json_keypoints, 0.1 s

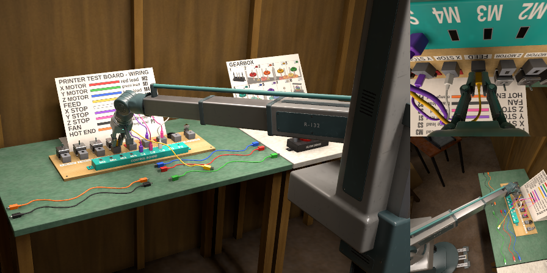R 946 407 862, 50 0 -87, 0 100 0, 13. Base. Camera -798 1046 1691, 79 -47 -40, -49 -87 4
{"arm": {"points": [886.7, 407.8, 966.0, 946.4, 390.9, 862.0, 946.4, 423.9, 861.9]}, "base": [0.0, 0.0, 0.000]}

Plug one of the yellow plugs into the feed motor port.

{"arm": {"points": [886.9, 407.8, 966.8, 946.7, 383.4, 862.9, 946.7, 431.5, 862.7]}, "base": [-0.1, 0.0, 0.000]}
